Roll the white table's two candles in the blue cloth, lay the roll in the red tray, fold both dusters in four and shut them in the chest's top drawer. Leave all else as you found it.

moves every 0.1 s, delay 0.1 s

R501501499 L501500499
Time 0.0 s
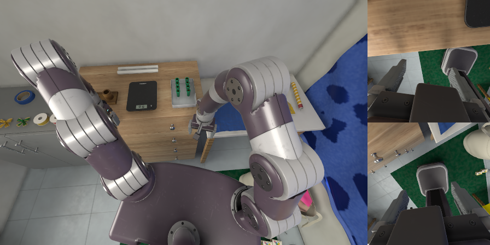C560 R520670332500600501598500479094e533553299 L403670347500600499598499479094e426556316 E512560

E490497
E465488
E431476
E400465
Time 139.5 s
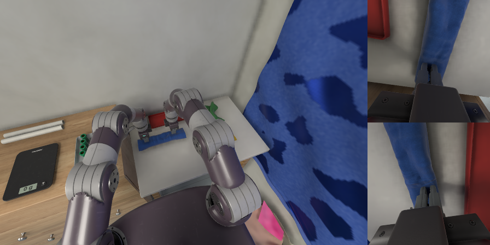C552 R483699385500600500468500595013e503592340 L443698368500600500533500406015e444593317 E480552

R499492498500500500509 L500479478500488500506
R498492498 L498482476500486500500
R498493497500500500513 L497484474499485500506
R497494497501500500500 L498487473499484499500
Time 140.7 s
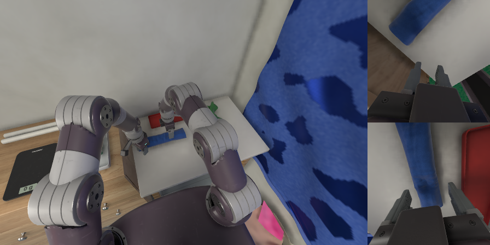C552 R476690380498600506468494594081e500583335 L446680340500600501585501448034e446564302 E480552

R491500493501500501503 L507497476500482500500
R491500493 L507497476500482500500
R492501493 L508497476499482500504
R492501494501500500500 L508498476499483500500
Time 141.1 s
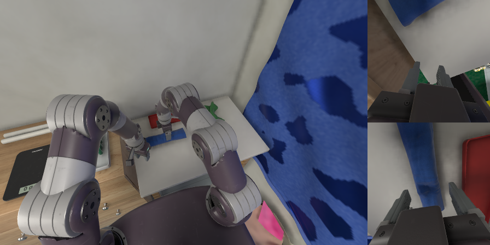C552 R472690378497600508468492594084e497582333 L449678329500600501597500476043e448558296 E480552

R491501494501500500503 L507499476500484499500
R492502494 L507499475500484499500
R492502494 L508498475499485500500
R492502495501500500500 L508499475499486500500
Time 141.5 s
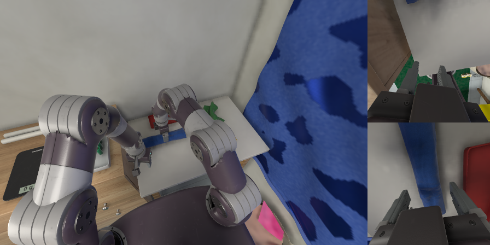C552 R469691375497600508468491594087e495582331 L453677319500600501600500500043e450555291 E480552

R492502496 L508499476500486500500
R492502495501500501500 L508500476500486499500
R493502496501499501503 L508500477500488499500
R496502497 L505500485500492500500
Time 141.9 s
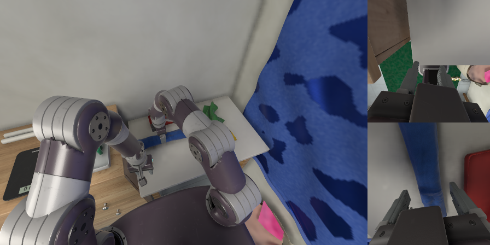C552 R465691374497599510468490594088e493583330 L456676309500600501598500521043e453553287 E480552

hold
hold
hold
hold
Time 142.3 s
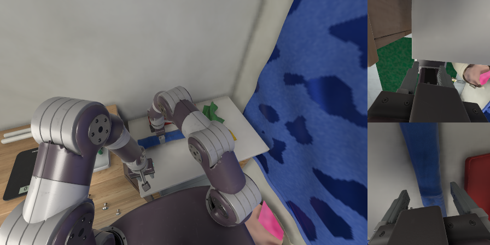C552 R464692374497599510467489594090e493583330 L457676306500600501597500526043e453552287 E480552

hold
R500505499500501500497
R500511500
R500515501500500500497
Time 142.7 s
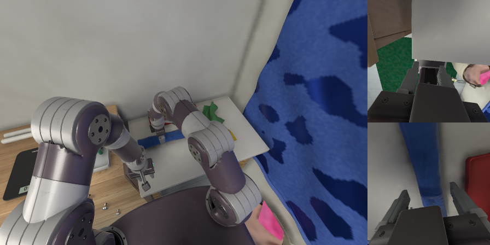C552 R464694374497599510468490594087e492585331 L457676306500600501597500525043e453552287 E480552

R500517501500499500496
R500517500
R500517500
R500515500
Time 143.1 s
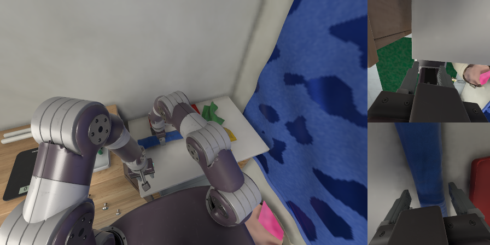C552 R464701374497599510467490594083e491591332 L457676306500600501597500525043e453552287 E480552

R500513500
R500508500
hold
hold
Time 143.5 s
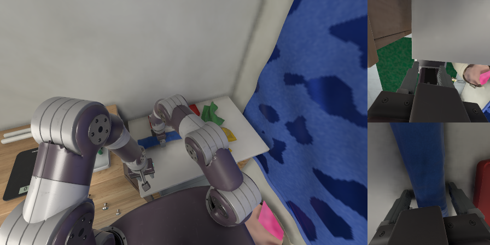C552 R464704375497599510467490594083e491594333 L457676306500600501597500525043e453552287 E480552

R501501499500500500497
hold
R500500499500501500497
hold
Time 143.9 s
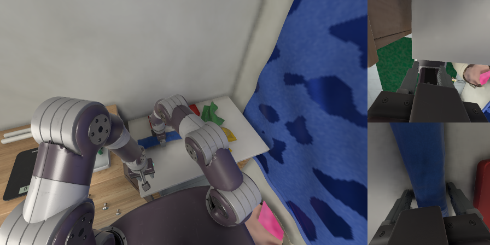C552 R464704375497599510468490594078e491594333 L457676306500600501597500525043e453552287 E480552

R500500499500500500497
hold
R500501499501500500497
hold
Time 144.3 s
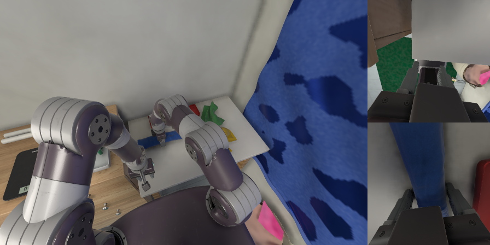C552 R464704375497599510468490594072e491594333 L457676306500600501597500525043e453552287 E480552

R500501499500500500497
hold
R501500500500500500497
hold
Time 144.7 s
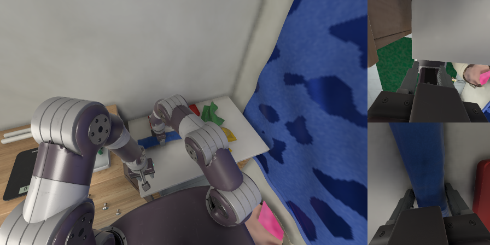C552 R464704374497599510468490594066e491594333 L457676306500600501597500525043e453552287 E480552

R500500499500500500497
R500501499
R500501499500500500497
hold
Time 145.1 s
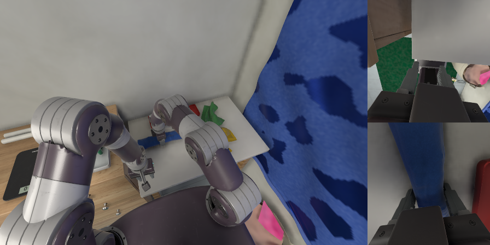C552 R464704375497599510468490594060e491594333 L457676306500600501597500525043e453552287 E480552

R500500499500500500497
hold
R501500499500500500497
R501501499
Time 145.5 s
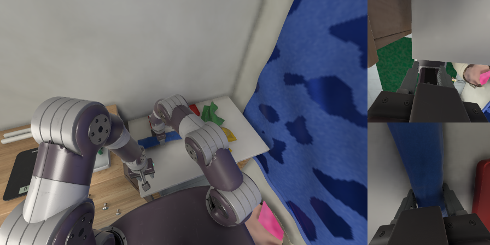C552 R464704374497599510468490594054e491593333 L457676306500600501597500525043e453552287 E480552

R500501499500500500497
hold
R500501499500500500497
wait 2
R501487502501500501500
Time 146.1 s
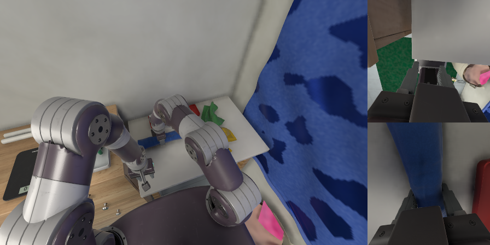C552 R464704374497599510468490594054e491594333 L457676306500600501597500525043e453552287 E480552

R502475504502500501500
R504474508502500501500
R506480511503500501500
R509484519504500501500
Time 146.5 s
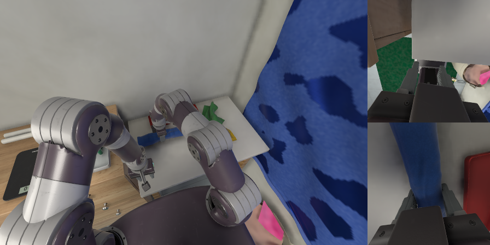C552 R466694378495599513468486594054e494586332 L457676306500600501597500525043e453552287 E480552

R513487527504500501500
R516489536504500501500
R518492540505500502500
R517494541506500502500
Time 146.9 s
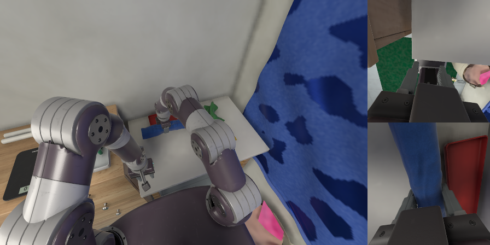C552 R472690392493598519468480593054e500586337 L457676306500600501597500525043e453552287 E480552

R515497539506500502500
R513500538506500501500
R510502536505500502500
R508505533505500502500
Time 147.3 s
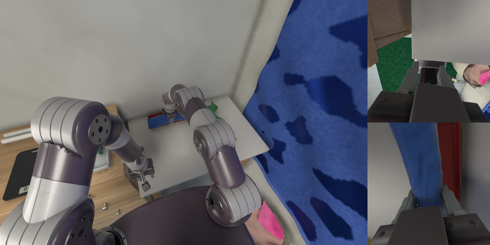C552 R477689407491596525469474591054e503591341 L457676306500600501597500525043e453552287 E480552

R507507531505500501500
R506508529505500501500
R505508526504500502500
R503506516503500501500
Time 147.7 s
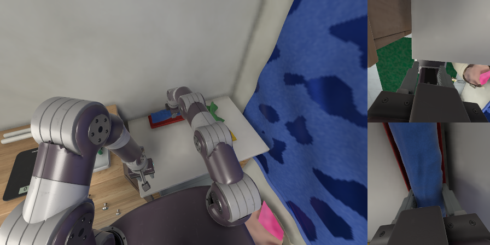C552 R481692420489595530469468590054e506601345 L457676306500600501597500525043e453552286 E480552

hold
hold
hold
hold
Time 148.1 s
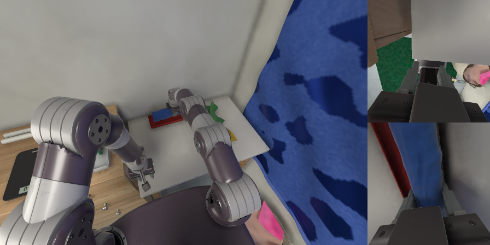C552 R481693423489594532469466589054e507606347 L457676306500600501597500525043e453552286 E480552

hold
R500503499
R499507499
R499509499
R500509499
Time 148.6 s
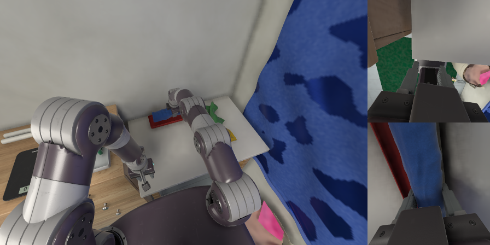C552 R481695423489594532469466589054e507608347 L457676306500600501597500525043e453552286 E480552

R500509499
R500509499
R501510498
R501509497
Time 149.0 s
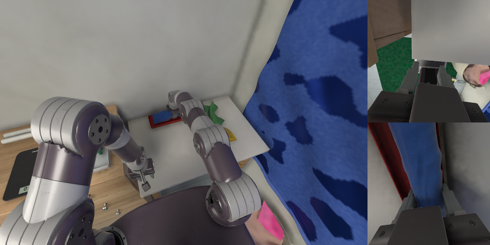C552 R481698423489594532469466589054e507611347 L457676306500600501597500525043e453552286 E480552

R501508496
R501507495
R501504496
hold
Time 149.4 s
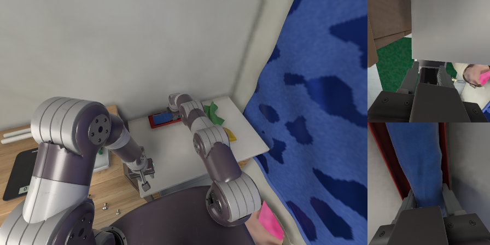C552 R481701422489594533469465589054e507613347 L457676306500600501597500525043e453552287 E480552

hold
R500502498499500500513
R500501499
R500502499
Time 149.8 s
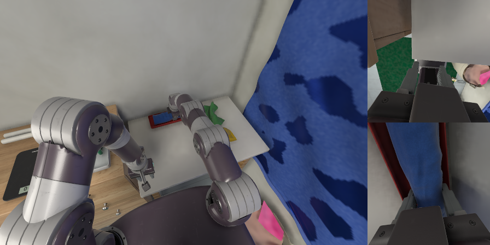C552 R481701423489594532469466589066e507613347 L457676306500600501597500525043e453552287 E480552

R500502499
R501496497
R501489496
R501483495
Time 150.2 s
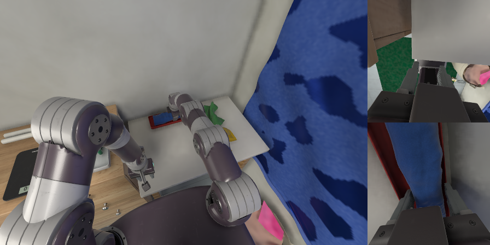C552 R481700422489594532469466589067e507610347 L457676306500600501597500525043e453552286 E480552

R502481494
R503481493
R504481492
R504481492
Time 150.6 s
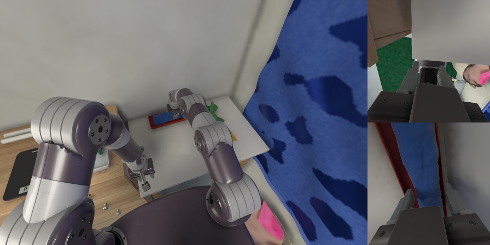C552 R482692420488594532469466589067e508599345 L457676306500600501597500525043e453552287 E480552

R504482491500500500500
R504484492
R504486492
R503492495
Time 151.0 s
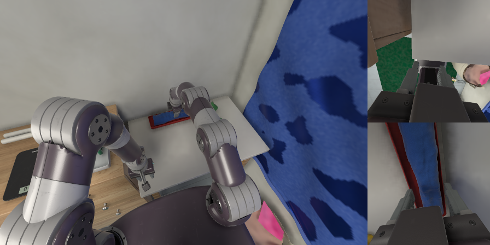C552 R484685417488594533470465589067e509592344 L457676306500600501597500525043e453552287 E480552

hold
hold
hold
R507499496498505501497 L507501504501502500500
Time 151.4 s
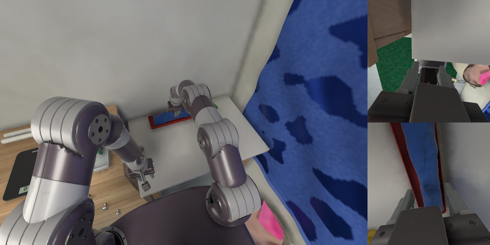C552 R484683416488594532470466589067e509590343 L457676306500600501597500525043e453552286 E480552

R514497493496510502496 L514501510503504500497
R517496492496513502500 L517501512504505500500
R516496492496513502500 L517500512504505500500
R517496493495513503500 L517501512504505500500
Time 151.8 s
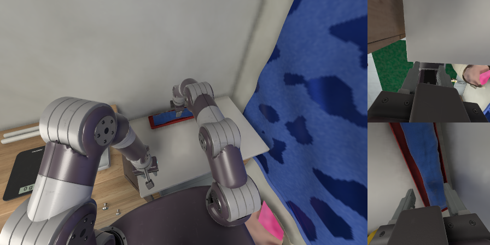C552 R490682414490595529484470594063e512587343 L462676310500600504598499520040e457553287 E480552

R517496492495513503496 L517501513505506500496
R517496492495513502500 L518501514505506500500
R518496492495513502497 L518501514505506500500
R519497491494514503500 L518501513505506500500
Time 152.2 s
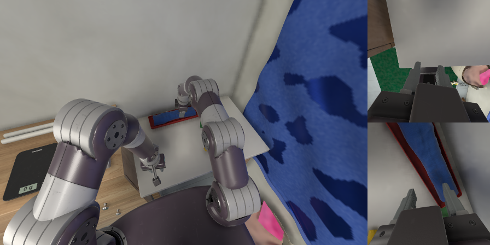C552 R497680411491597524504476597056e516583343 L469676317500599511599499511036e462555286 E480552

R519497491494515503500 L518501514505505500497
R519497490494515503500 L519502514505506500500
R520497490495515503495 L519502514505506500500
R521498490494515503500 L519501516505506500500
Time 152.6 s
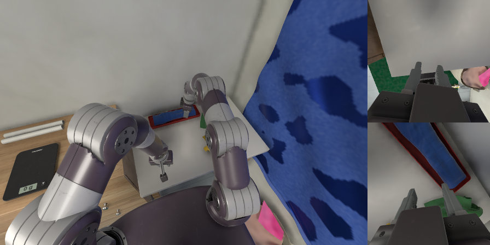C552 R505678408491598518523484596056e520581342 L476677323500599517600499504033e465557286 E480552

R521498490494516502497 L520501516505507500496
R521499490494516503500 L520501517505507500500
R522499489494517503500 L520502517505506500500
R523499490495517502500 L520502517505505500500
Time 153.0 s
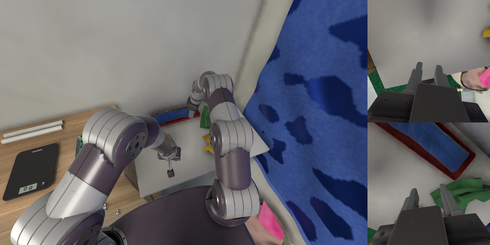C552 R514678404490599512546494589048e525579342 L485677330502597523600500494029e468561287 E480552

R524500490495518501496 L521502517504504499500
R524501490496518500500 L521502518504504499500
R524501491498518499500 L521503518504504499500
R525500491498519499500 L521504518504504499500
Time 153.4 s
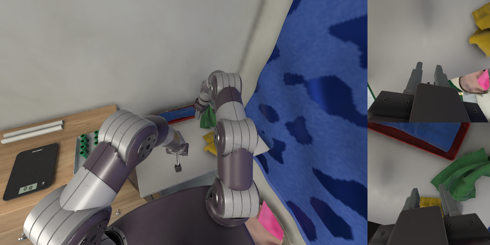C552 R526678400490599508570501572044e532577341 L495678339504595529599500486029e474566289 E480552

R525500491498519499495 L520504517504503499500
R525501491498518499500 L520505518504503499500
R524501491498518498500 L520505518503504498500
R525502491498519498500 L520506518503504498500
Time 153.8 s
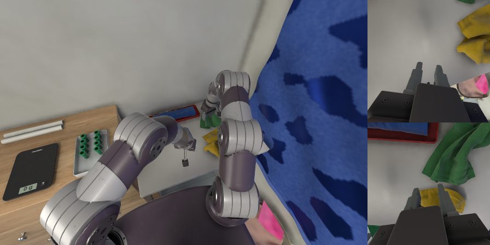C552 R537678396493600507587502549039e537575340 L504680347507594534598500481029e478571293 E480552

R524502491497518499496 L519506518504503499500
R524502491497518499500 L519506518504503499500
R524502491498517499500 L519506517504504499500
R523502490498517499500 L518506517504504499500
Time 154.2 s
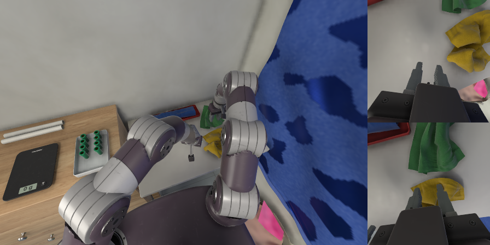C552 R547678393496600505597502524035e542575339 L513682356510592537597499477029e482578296 E480552

R523502490498517499496 L517506517503503499500
R522503490498516499500 L516506516503503499500
R521503490498515499500 L516507516503503499500
R521503489499515498500 L516507515504503499500
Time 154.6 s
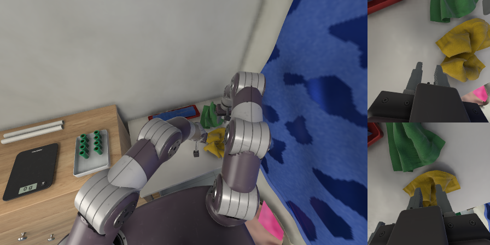C552 R556679390498600503600502502031e546575338 L519685362512591540596499472029e484583298 E480552

R520503488499515498497 L515507515503503499500
R519503488498514499500 L514506514503503499500
R519505488498514500500 L514507514503502499500
R519511487499514500500 L514507514503502499500
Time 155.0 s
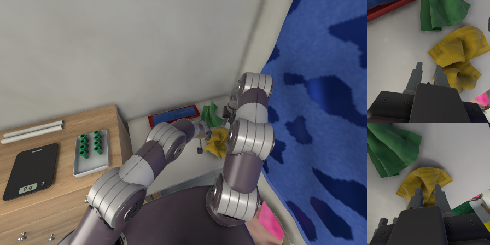C552 R566681385500600501598500478028e552575337 L527688370515589544595500468029e488593301 E480552

R519519485500513499500 L513507513503503499500
R518526484500513499500 L513506513503503499500
R517528485500512500500 L512506512503502499500
R511519490500508500500 L507504508
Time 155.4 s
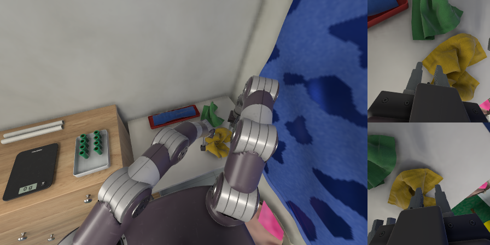C552 R574690379500600500591500459028e558581337 L533691376517587546593500464029e490602303 E480552

hold
hold
hold
hold
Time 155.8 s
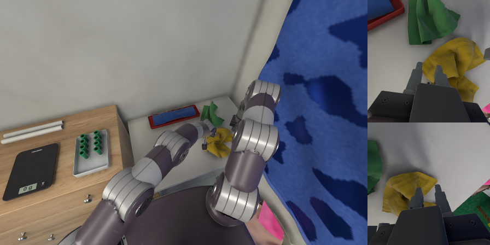C552 R576693377500600500589500454028e559582337 L534691378518586547593500464029e490603304 E480552

hold
R501506499 L500506501
R502512499 L499512503
R502516499 L499515504
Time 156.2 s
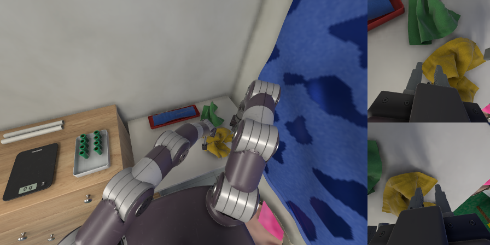C552 R576694378500600500589500455028e559582337 L534692378518586547593500464029e490604304 E480552

R502516500 L500516504
R501517499 L500517503
R500517499 L501517502
R500516499 L500516501
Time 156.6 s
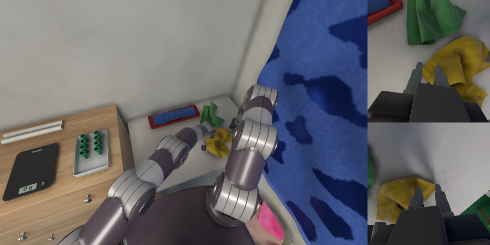C552 R577701378500600500589500455028e561590339 L534700380518587547593500464029e489615305 E480552

R499514498 L500514500
R499508499 L500508499
R499503498
hold
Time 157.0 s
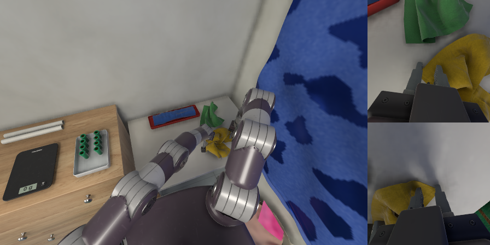C552 R578705378500600500589500455028e561592340 L534705381518586547593500464029e490620305 E480552

hold
L500500497
R499502498 L500500496
L500502496
L499504498
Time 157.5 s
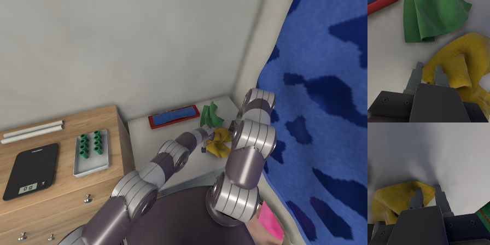C552 R578705378500600500589500455028e561592340 L535704380518586547593500464029e490619305 E480552

hold
hold
R499502498500500500495 L499503498500500500494
hold
